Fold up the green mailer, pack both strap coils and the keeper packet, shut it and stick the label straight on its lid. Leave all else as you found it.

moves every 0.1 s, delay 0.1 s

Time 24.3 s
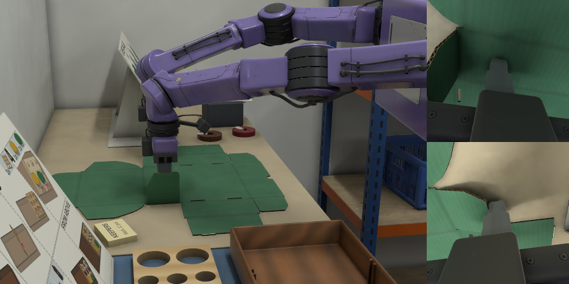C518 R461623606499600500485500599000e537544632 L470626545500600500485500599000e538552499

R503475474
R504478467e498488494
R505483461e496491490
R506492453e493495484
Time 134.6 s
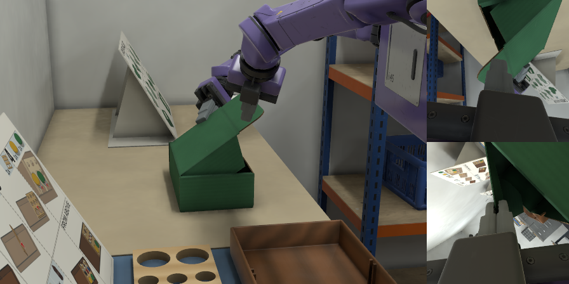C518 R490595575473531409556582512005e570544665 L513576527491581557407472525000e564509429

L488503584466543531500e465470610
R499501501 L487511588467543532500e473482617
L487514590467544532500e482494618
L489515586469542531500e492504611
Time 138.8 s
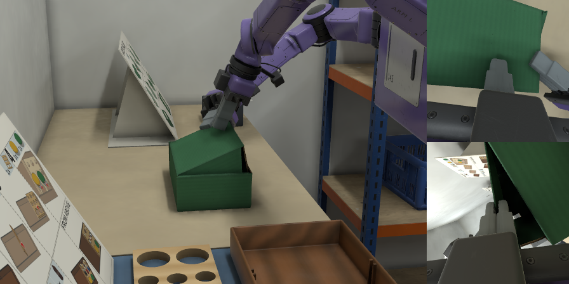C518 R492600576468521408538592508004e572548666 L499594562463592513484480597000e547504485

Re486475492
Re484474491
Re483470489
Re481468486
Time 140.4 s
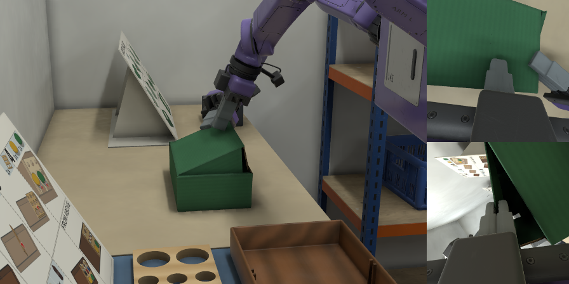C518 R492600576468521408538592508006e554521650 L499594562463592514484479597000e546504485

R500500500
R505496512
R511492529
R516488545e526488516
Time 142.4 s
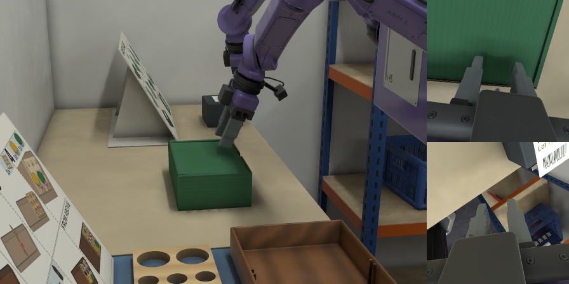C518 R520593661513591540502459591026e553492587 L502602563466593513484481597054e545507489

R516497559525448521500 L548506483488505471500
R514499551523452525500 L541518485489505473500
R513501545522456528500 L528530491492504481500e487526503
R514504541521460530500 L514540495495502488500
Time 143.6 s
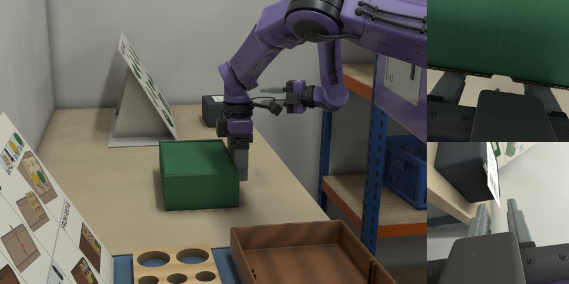C518 R534607691408505539496400504026e574518662 L508619556501600500487501599076e538524488

L460498492
L473485494
L488470498500501501500
L498452500e505475492
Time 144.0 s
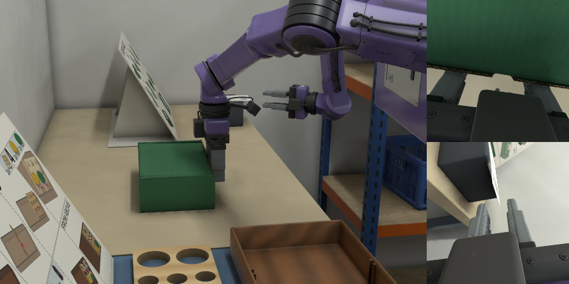C518 R535607690408500539500400500026e577524665 L497618554501600500487500599076e537529488

L499443500501503502460e506472489
L487448495503518505460e503482480
L471461490506535510460
L459473486509549514483
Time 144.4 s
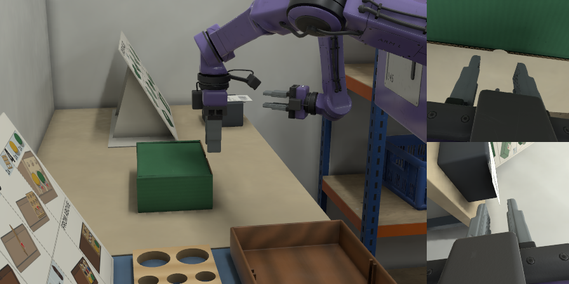C518 R535608691408500539500400500026e577524665 L495602553497600502496498600036e538521485

L453480484510556517500
L451481483511559518500e495523457
L451482483511560519500e495531460
L450481482511560519500e495535468
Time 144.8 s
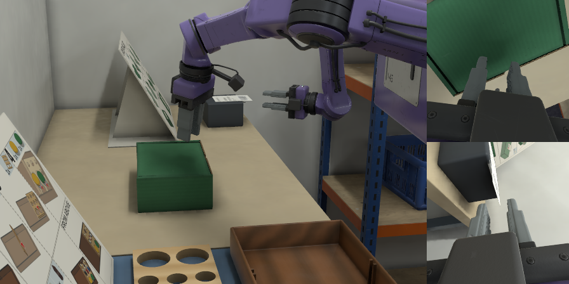C518 R535608690408500538500400500026e577524665 L481595549486597518553492584030e537524474

L452483483510557519500e496536478
L465488486507542514500
L480494492
L492497497502510504500
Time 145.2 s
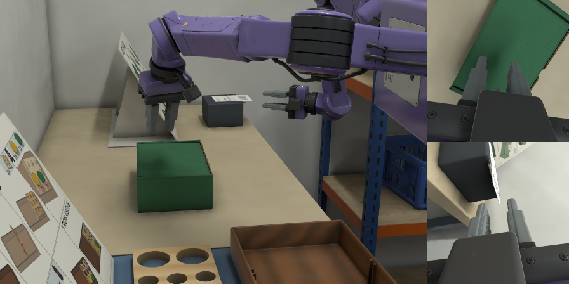C518 R535608690408500539500400500026e577524665 L468590544485592536591498542030e536535465

hold
L500499500
hold
R497500501500500500495
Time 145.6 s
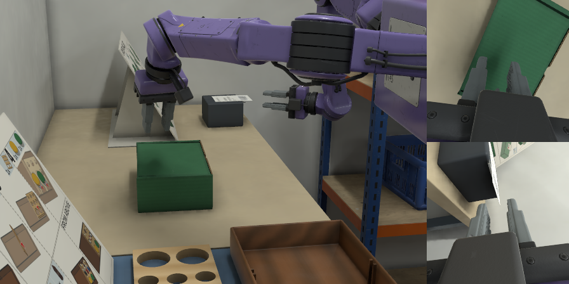C518 R535608690408500539500400500026e577524665 L467589544485591538593500538030e536536465

R485500506500499500500
R471501513
R464500516
R465500515
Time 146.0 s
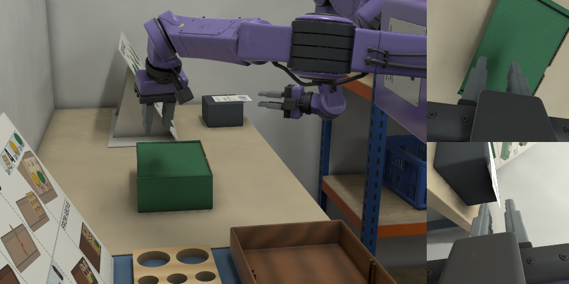C518 R530608693407500538500400500021e576524665 L467589544485591538593500538030e536536465

R474500511
R483500507
R491500503
R496500502500500500478
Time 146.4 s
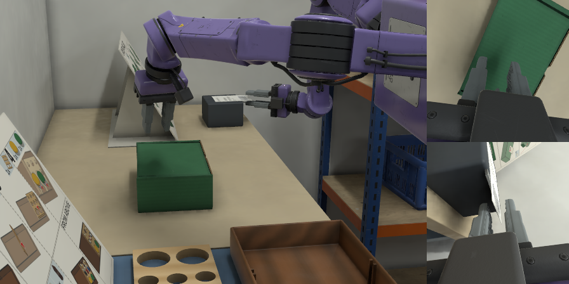C518 R522608696407500538500400500021e575525664 L467589544485591538593500538030e536536465

R498500500
hold
hold
R500499500
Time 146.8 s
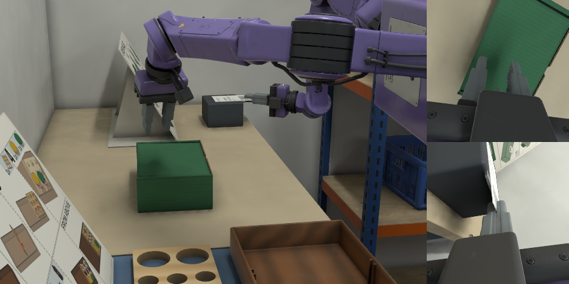C518 R521608696407500538500400500000e575525664 L467589544485591538593500538030e536536465

R501495500
R503489500
R509481501e496482492
R513475498
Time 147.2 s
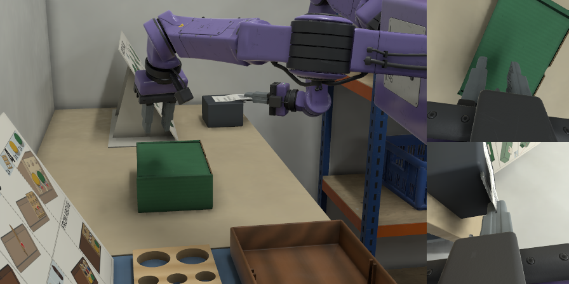C518 R521606697407500538500400500000e574524664 L466589544485591538593500538030e536536465

R504474481500499499500
R489479460500498498500
R472488441499496496500
R461497430497493495500e491484487
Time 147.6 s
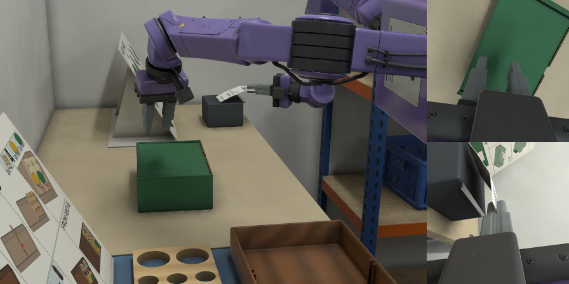C518 R522599690407501537499400500000e572516660 L467589544485591538593500538030e536536465

R457504424495489493500e490488488
R457506422494485492500e490489488
R458507420493481491500
R460506418492478489500
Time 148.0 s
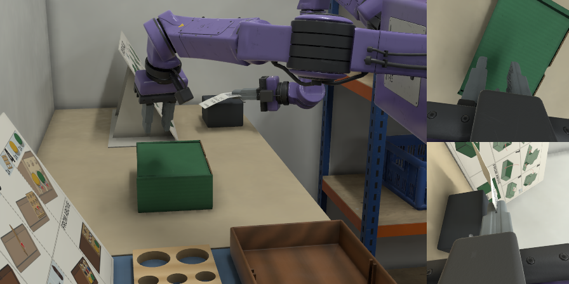C518 R509600667404510526491400504000e569511655 L467589544485591538593500538030e536536465

R463504416491476488500
R466502415491476488500e483482473
R470500414492479489500e484483474
R473499413494482490500e484486474
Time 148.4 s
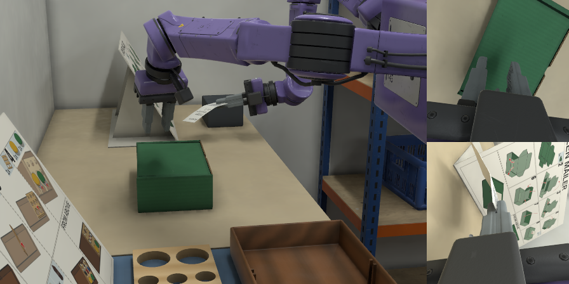C518 R497601642402522501478403510000e563506649 L467589544485591538593500538030e536536465

R476496413497488492500
R479495413500494495500
R482492414503503498500
R485491414506511501500
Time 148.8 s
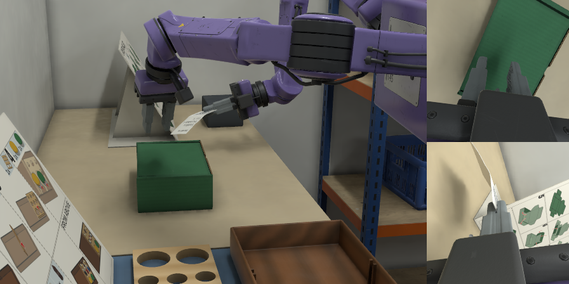C518 R489600615405529489470405509000e557503640 L467589544485591538593500538030e536536465

R488490415510519504500e454510426
R492490416513524506500e455516411
R495490416514528507500e462522400
R498491416513529507500e476523390
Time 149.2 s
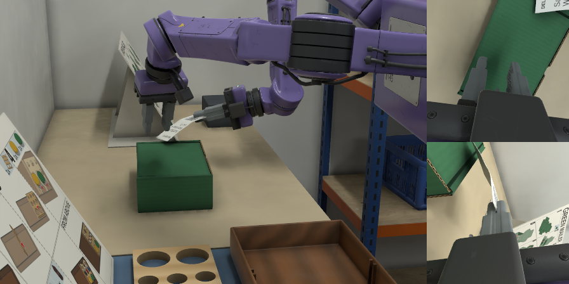C518 R484596590404524510476403505000e544504619 L467589544485591538593500538030e536536465

R500493414511526505500e490523392 L500500500
R502496417508521503500e500523406
R503498438505513501500e504518437
R503500464e503512466
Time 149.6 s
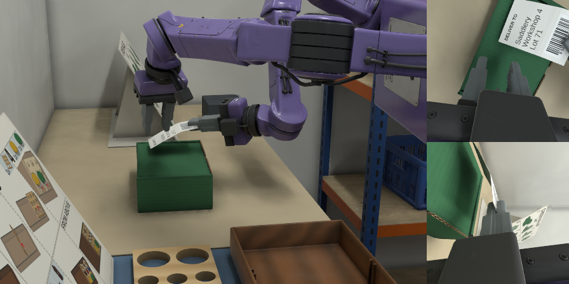C518 R484594564409515538483402498000e538511587 L466589543485591538593500538030e536536465

Re502505487
hold
hold
hold
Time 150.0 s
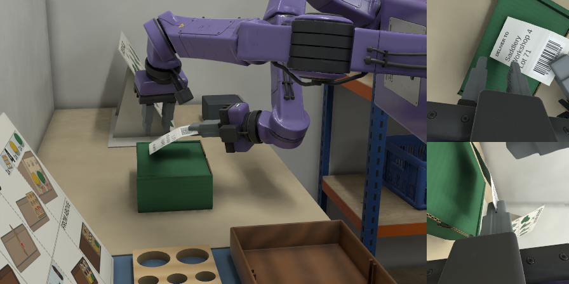C518 R484594558410515542482402498000e539514578 L467589544485591538593500538030e536536465

R497510502500497500500 L499508509
R495520505499496500500 L497516519
R495527506499496500500 L496524528
R497526505 L495527531
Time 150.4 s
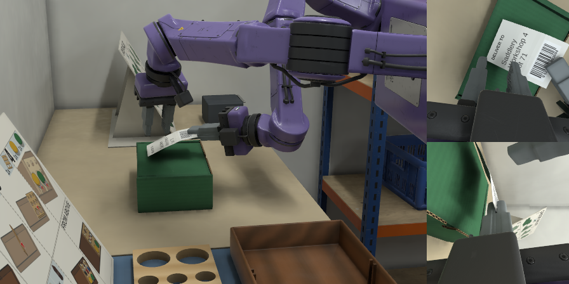C518 R483597558409515540482402497000e539515579 L466592546485591538593500538030e535537467

R499522502 L496529531
R501516499500499500500 L497528529
R502510499 L498525522
Re499504499 L499523513500499501500e500515515
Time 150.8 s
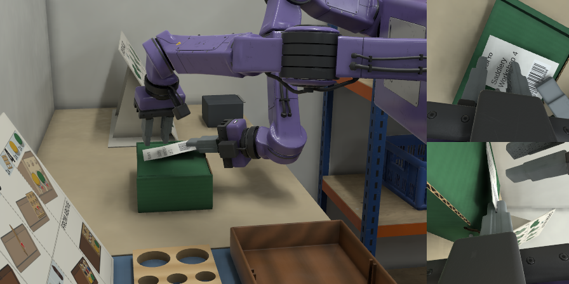C518 R483604559409515538483402498000e537520577 L465601556485592538593499538030e534541477

L499519506
R500501500 L500514501
L500508500
R500499499500500500512 L500506500
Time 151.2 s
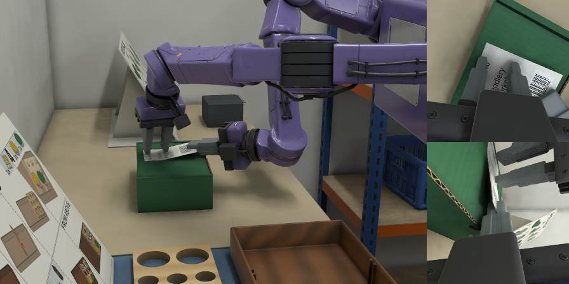C518 R483605559409515538482402498000e537522577 L464606558484591538592500538030e534545481

R499498499
R500496499
R508497499
R517498498
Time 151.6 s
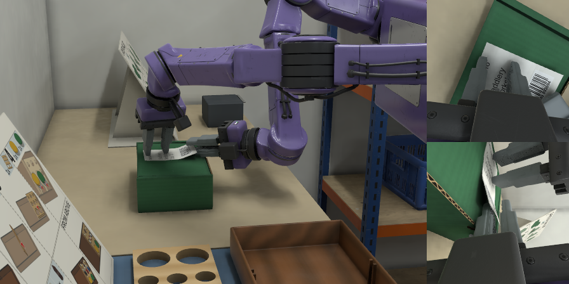C518 R483604559409515538482402498012e537521577 L465606558484591537592500539030e534545481

R526498497e505495491
R531495499e506493491 L500501501
R529486512e507482502 L503492501
R525475528500500500538e508470515 L509482502
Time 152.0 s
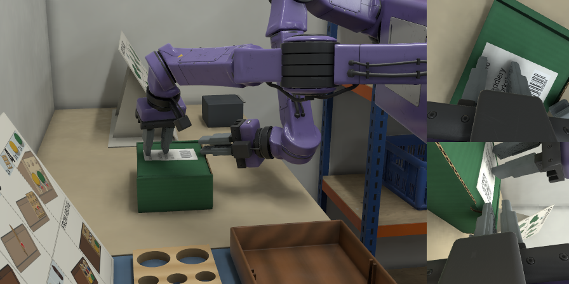C518 R491603558409515537482402498012e538520575 L465606558484591537592501539030e534545481

R520465543e510461528 L529480504
R518462547e512459533 L548486507
R514471536e510470526 L550501506
R508483521 L537514504
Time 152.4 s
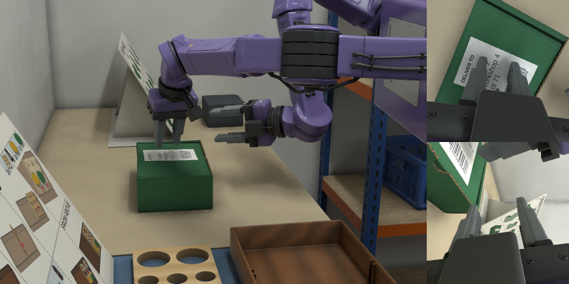C518 R497593570408516537482402498050e541509581 L473602560484591537592501539030e534541476

L520518501
L508517500
hold
L501502500
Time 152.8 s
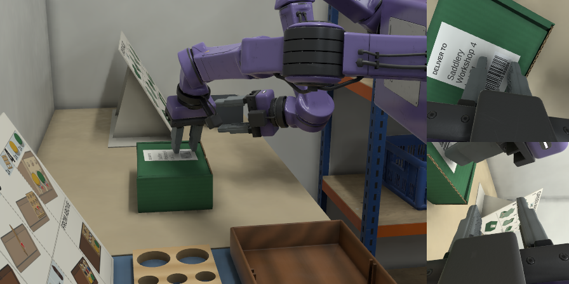C518 R498590573409516537482402498050e543505585 L480606560484591537592500539030e534540471

L499485500
L495468498500500500530e501489498
R500500500 L488450487e502482492
L482440473e504479484
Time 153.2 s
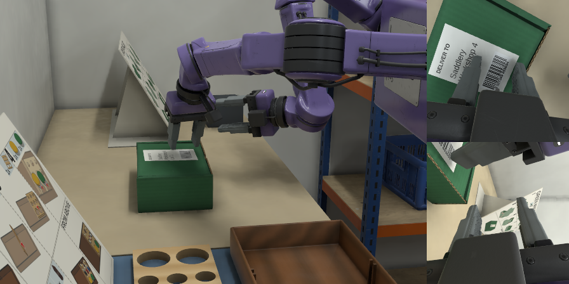C518 R499590574409515538482402498050e543505585 L479602560484591537592500539058e535538471

L477434463e506477480
L476435460e506477483
L482452469e504484489
L489472482
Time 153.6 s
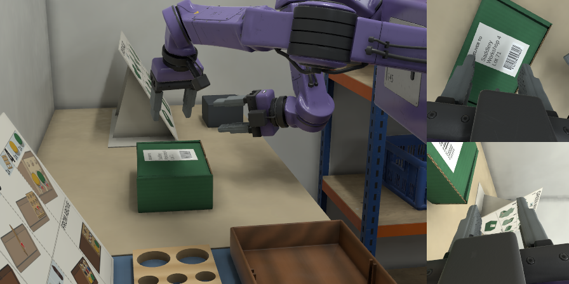C518 R499590573409515538483402498050e543505585 L473582549484591537592500539060e536532466

hold
hold
hold
hold
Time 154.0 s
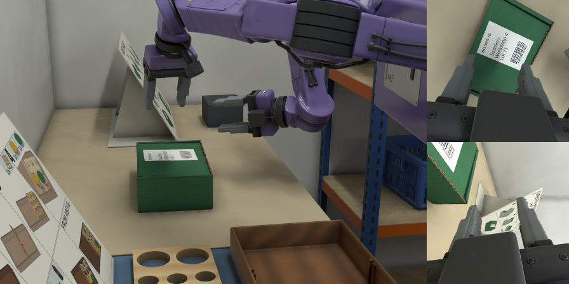C518 R499590574409515538482402498050e543505585 L471578547484591537592500539060e537529464

hold
hold
hold
hold
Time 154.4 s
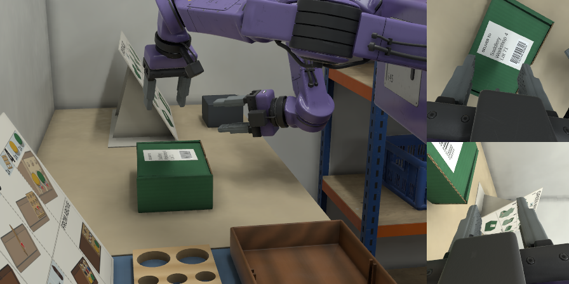C518 R499590574409515538482402498050e543505585 L471578547484591537592500539060e537529464

hold
hold
hold
hold
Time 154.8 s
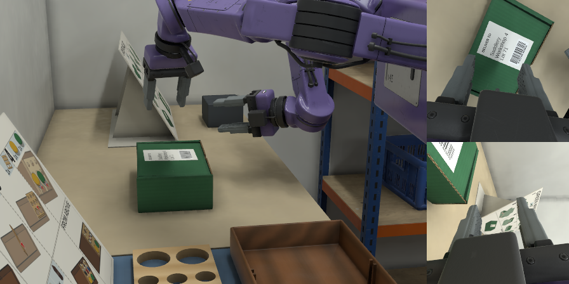C518 R499590574409515538482402498050e543505585 L471578547484591537592500539060e537529464

done
